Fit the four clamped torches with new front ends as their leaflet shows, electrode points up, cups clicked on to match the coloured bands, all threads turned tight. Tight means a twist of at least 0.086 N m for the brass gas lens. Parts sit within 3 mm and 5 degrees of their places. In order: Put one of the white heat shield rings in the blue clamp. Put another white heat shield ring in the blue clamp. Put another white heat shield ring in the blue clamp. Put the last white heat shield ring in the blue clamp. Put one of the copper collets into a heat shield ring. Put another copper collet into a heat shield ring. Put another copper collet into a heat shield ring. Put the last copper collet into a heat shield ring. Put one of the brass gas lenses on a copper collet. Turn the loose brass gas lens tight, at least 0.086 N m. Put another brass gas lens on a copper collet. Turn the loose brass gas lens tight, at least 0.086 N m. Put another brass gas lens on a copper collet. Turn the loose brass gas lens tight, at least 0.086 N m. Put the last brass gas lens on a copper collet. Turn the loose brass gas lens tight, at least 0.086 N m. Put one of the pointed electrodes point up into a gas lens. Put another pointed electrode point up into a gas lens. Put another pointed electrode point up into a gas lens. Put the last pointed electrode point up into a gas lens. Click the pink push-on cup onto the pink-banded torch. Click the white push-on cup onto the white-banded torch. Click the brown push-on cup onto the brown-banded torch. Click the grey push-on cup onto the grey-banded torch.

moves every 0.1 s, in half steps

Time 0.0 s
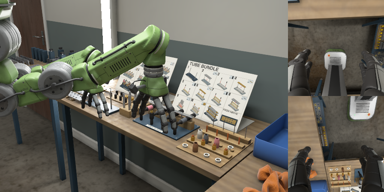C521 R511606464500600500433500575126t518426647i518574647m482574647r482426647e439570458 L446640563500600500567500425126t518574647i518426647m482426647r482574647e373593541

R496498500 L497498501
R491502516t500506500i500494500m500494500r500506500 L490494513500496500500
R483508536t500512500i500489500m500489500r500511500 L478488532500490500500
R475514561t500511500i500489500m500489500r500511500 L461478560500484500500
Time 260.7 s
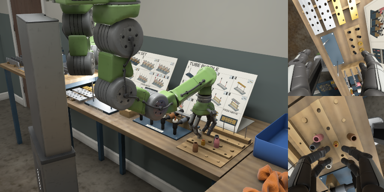C521 R567657539500600500406500465028t519478647i518522647m482521646r482479646e510603488 L439619666500600500592500540126t518574647i518426647m482426647r482574647e438582593

R499534497
R499530497
R498526496
R499520497
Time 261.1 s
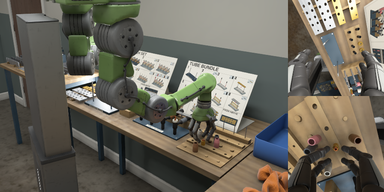C521 R567664539500600500406500465028t519478647i518522647m482521646r482479646e509605488 L439619666500600500592500540126t518574647i518426647m482426647r482574647e438582593

R499512497
hold
hold
Rt500503500i500497500m500498500r500502500
Rt500509500i500492500m500492500r500508500
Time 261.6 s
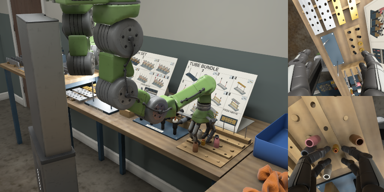C521 R567665539500600500406500465027t519478647i518522647m482521646r482479646e509606488 L439619666500600500592500540126t518574647i518426647m482426647r482574647e438582593

Rt500502500i500498500m500498500r500502500
Rt500505498i500492498m500492498r500507498
Rt500504500i500496500m500497500r500503500
Ri500496500m500496500r500504500
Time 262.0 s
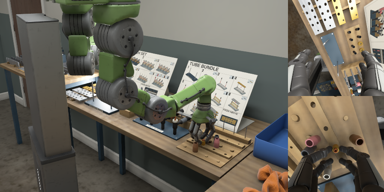C521 R567665539500600500406500465015t519484646i518515646m482514646r482485645e509606488 L439619666500600500592500540126t518574647i518426647m482426647r482574647e438582593

Rt500498500i500502500m500497501r500502501
Rt500502499i500498499m500499500r500500501
Rt500506498i500492497m500496498r500504498
Rt500510497i500487496m500491496r500509496
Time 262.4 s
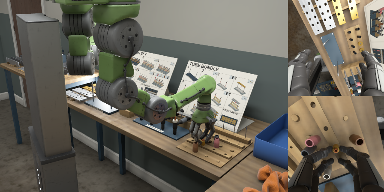C521 R567665539500600500406500465014t519485646i518516646m482512646r482487646e509606488 L439619666500600500592500540126t518574647i518426647m482426647r482574647e438582593

Rt500510497i500485495m500490496r500511495
hold
Rt500509496
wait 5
R501500498
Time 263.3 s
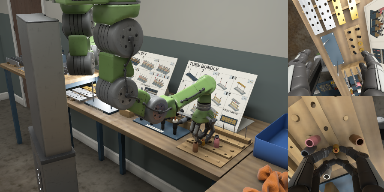C521 R567665539500600500406500465012t519486646i518515646m482506643r482493643e509606488 L439619666500600500592500540126t518574647i518426647m482426647r482574647e438582593

hold
R499500497
hold
R499496497
R499480497
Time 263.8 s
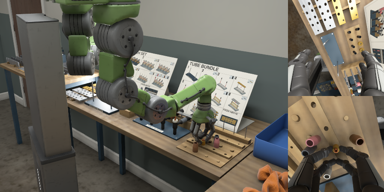C521 R567665539500600500406500465012t519486646i518515647m482506643r482493643e509606488 L439619666500600500592500540126t518574647i518426647m482426647r482574647e438582593

R499462497
R498448499
R498444499
R497442498
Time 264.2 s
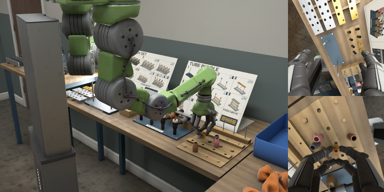C521 R567655539500600500406500465012t519486646i518515647m482506643r482493643e510603488 L439619666500600500592500540126t518574647i518426647m482426647r482574647e438582593

R495440501
R488436512
R480434518500494500500
R473448519500464500500
